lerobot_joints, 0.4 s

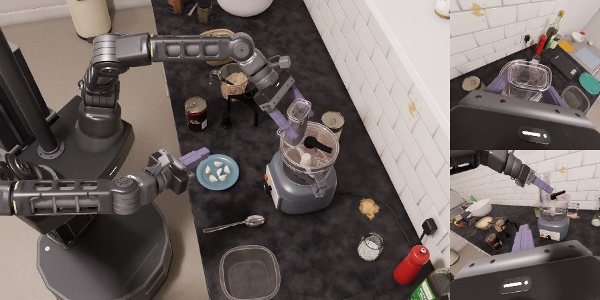R joints 27 27 56 95 26 43 104, 535 99 311, 15 92 -37, 98 -18 -3, 0. L joints 129 -41 88 78 58 52 134, 698 325 309, 74 -1 -67, -1 -100 -1, 77. Torso joints 554. Camera 978 -462 1325, -32 48 -81, 84 54 -1
{"right_j1.pos": 26.6, "right_j2.pos": 27.1, "right_j3.pos": 56.0, "right_j4.pos": 95.3, "right_j5.pos": 26.2, "right_j6.pos": 42.7, "right_j7.pos": 104.2, "right_grip.pos": 0, "left_j1.pos": 128.9, "left_j2.pos": -41.4, "left_j3.pos": 87.6, "left_j4.pos": 77.9, "left_j5.pos": 57.7, "left_j6.pos": 51.9, "left_j7.pos": 133.5, "left_grip.pos": 70, "t1.pos": 554.2}

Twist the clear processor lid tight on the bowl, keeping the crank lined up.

{"right_j1.pos": 26.7, "right_j2.pos": 27.1, "right_j3.pos": 56.0, "right_j4.pos": 95.4, "right_j5.pos": 26.2, "right_j6.pos": 42.7, "right_j7.pos": 104.2, "right_grip.pos": 0, "left_j1.pos": 122.8, "left_j2.pos": -36.2, "left_j3.pos": 88.4, "left_j4.pos": 87.4, "left_j5.pos": 63.1, "left_j6.pos": 40.2, "left_j7.pos": 123.3, "left_grip.pos": 76, "t1.pos": 554.4}
